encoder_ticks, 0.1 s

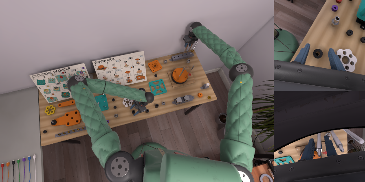R joints 92 17 -118 46 110 -71 6, 1058 -191 193, 0 0 -100, 34 -94 0, 28. L joints 80 40 -120 122 -97 98 31, 460 236 69, -37 53 -77, 83 57 0, 52. Torso joints 789. Base. Camera 170 178 1329, 35 3 -94, 8 -100 0
3089,2238,711,2571,3300,1235,2118,28,2957,2508,685,3436,946,3168,2404,52,789,0,0,2048

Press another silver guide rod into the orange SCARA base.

3081,2236,713,2565,3296,1240,2117,28,2957,2508,685,3436,946,3168,2404,52,789,0,0,2048
